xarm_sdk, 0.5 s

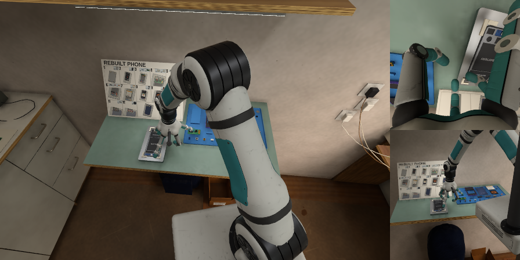R 558 198 53, 4 3 -100, 86 52 5, 46, tips 0 -31 133, 113 -37 129, 18 25 132, -18 25 133, -112 -36 130. Base. Camera 16 175 817, 60 -11 -80, -17 -99 0
arm.set_servo_cartesian([558.0, 198.0, 52.7, 177.0, -0.2, 121.1])
arm.set_gripper_position(249)
arm.move_thumb(0.0, -31.2, 132.7)
arm.move_index(112.8, -36.6, 129.2)
arm.move_middle(17.9, 25.2, 132.5)
arm.move_ring(-18.3, 25.4, 132.5)
arm.move_little(-112.1, -36.2, 130.0)
base.move(0.0, 0.0, 0.0)

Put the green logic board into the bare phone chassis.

arm.set_servo_cartesian([583.1, 138.0, 48.0, 178.4, -0.3, 99.3])
arm.set_gripper_position(250)
arm.move_thumb(0.0, -30.7, 132.7)
arm.move_index(112.7, -36.5, 129.3)
arm.move_middle(17.9, 25.3, 132.4)
arm.move_ring(-17.8, 25.3, 132.5)
arm.move_little(-112.4, -36.2, 129.9)
base.move(0.2, -0.1, 0.0)
